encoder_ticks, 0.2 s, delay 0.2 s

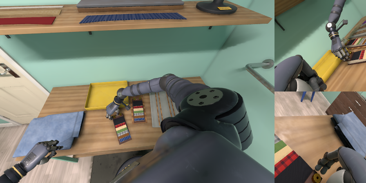R joints 46 38 -83 73 100 -39 -68, 480 -152 49, 0 -1 -100, 13 99 -1, 32, tips 15 23 124, 23 70 126, 7 71 125, -10 40 66, -21 39 60. L joints 6 47 -25 97 110 -48 -78, 451 176 190, 18 -46 -87, -30 81 -49, 0, tips 21 -44 80, 18 -48 125, 6 -44 75, -10 -40 66, -22 -38 60. Torso joints 871. Base. Head -42 52. Camera 106 -51 795, 46 -41 -79, -67 -74 0
2568,2485,1106,2880,3186,1604,1270,32,15,23,124,23,70,126,7,71,125,-10,40,66,-21,39,60,2111,2579,1767,3155,3297,1505,1155,0,21,-44,80,18,-48,125,6,-44,75,-10,-40,66,-22,-38,60,871,0,0,2048,1569,2639

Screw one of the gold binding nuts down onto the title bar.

2621,2331,1125,2630,3247,1251,781,20,15,29,124,23,62,126,7,63,125,-10,40,66,-21,39,60,2110,2580,1767,3156,3297,1505,1156,0,21,-44,80,18,-48,125,7,-44,74,-10,-40,67,-22,-38,60,871,0,0,2048,1569,2638
